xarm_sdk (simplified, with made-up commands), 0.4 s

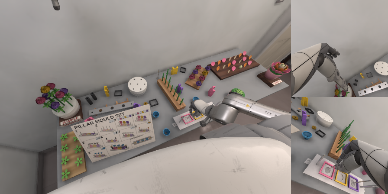R 323 -397 112, 4 -1 -100, 100 1 4, 0, tips 17 39 135, 18 59 136, 7 47 77, -10 44 68. L 637 78 642, 0 0 -100, -100 0 0, 104, tips 9 10 133, 25 -112 135, 6 -113 135, -11 -113 131. Base. Head -19 57. Camera 120 -25 782, 51 -17 -84, -32 -95 0
right.set_servo_cartesian([323.0, -397.1, 112.4, 177.6, 0.6, 90.4])
right.set_gripper_position(0)
right.move_thumb(16.7, 39.5, 134.6)
right.move_index(17.5, 59.3, 136.1)
right.move_middle(6.8, 47.4, 76.9)
right.move_ring(-10.3, 43.5, 68.2)
left.set_servo_cartesian([636.9, 78.3, 642.2, 179.9, 0.1, -90.0])
left.set_gripper_position(850)
left.move_thumb(8.8, 9.9, 133.1)
left.move_index(24.9, -112.4, 134.9)
left.move_middle(6.5, -112.6, 135.3)
left.move_ring(-11.3, -113.2, 131.3)
base.move(0.0, 0.0, 0.0)
head.move(-18.9, 57.2)

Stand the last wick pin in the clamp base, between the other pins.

right.set_servo_cartesian([323.1, -397.0, 112.4, 177.6, 0.6, 90.4])
right.set_gripper_position(71)
right.move_thumb(15.5, 33.1, 134.6)
right.move_index(16.5, 67.8, 136.1)
right.move_middle(6.9, 47.4, 78.9)
right.move_ring(-10.3, 43.5, 70.2)
left.set_servo_cartesian([636.9, 78.5, 642.3, 179.9, 0.1, -90.0])
head.move(-18.9, 57.1)
